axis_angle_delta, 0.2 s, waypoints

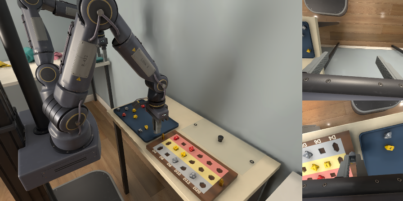R 379 -268 862, 0 0 -100, 7 100 0, 14. L 371 329 1039, 0 0 -100, 0 100 0, 110. Base. Camera 32 -793 1363, 46 74 -49, 84 -53 -2

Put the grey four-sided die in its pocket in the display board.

right position: -1.1 -3.6 -0.4; rotation: 0.00 0.01 1.00 6.0; gripper: 0.0
left rotation: 0.84 -0.54 -0.02 0.1
base: 0.0 0.0 0.0
